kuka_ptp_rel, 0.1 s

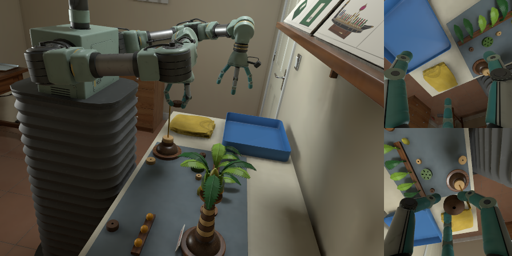R joints 98 2 -85 103 -120 115 108, 381 79 270, 0 0 -100, -71 70 0, 42, tips 0 -25 146, 27 14 146, -27 15 146. L joints 103 36 -89 75 -126 125 -94, 582 256 319, 0 0 -100, 0 -100 0, 142, tips 0 82 147, 71 -41 147, -71 -41 147. Torso joints 430. Base. Camera 571 -909 648, -12 89 -43, 98 18 10

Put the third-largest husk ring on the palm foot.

R: PTP_REL {A1 0.34, A2 -2.07, A3 0.45, A4 -0.83, A5 0.13, A6 0.26, A7 1.19}
R: GRIP(26.6)
